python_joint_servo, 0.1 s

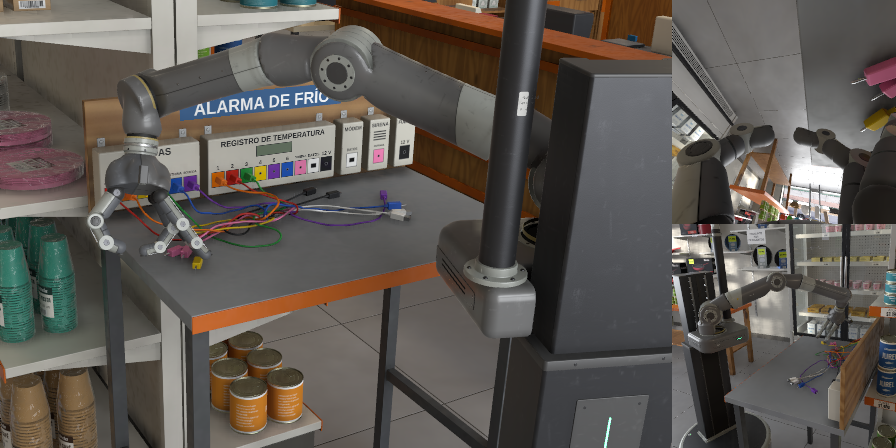R joints -62 64 -8 48 3 93 103, 339 669 41, -39 11 -92, 11 -98 -17, 22, tips 0 -24 157, 30 127 154, 0 22 160, -30 123 158. Torso joints 728. Camera -1175 636 687, 91 -20 -36, -20 -98 4
arm.servo_j([-1.085, 1.114, -0.144, 0.830, 0.056, 1.622, 1.801])
arm.gripper.move(0.022)
arm.move_thumb(0.000, -0.024, 0.157)
arm.move_index(0.030, 0.127, 0.154)
arm.move_middle(0.000, 0.022, 0.160)
arm.move_ring(-0.030, 0.123, 0.158)
torso.move(0.728)

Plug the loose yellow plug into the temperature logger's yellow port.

arm.servo_j([-1.097, 1.066, -0.140, 0.900, 0.078, 1.586, 1.814])
arm.move_index(0.030, 0.126, 0.156)
arm.move_ring(-0.030, 0.126, 0.155)
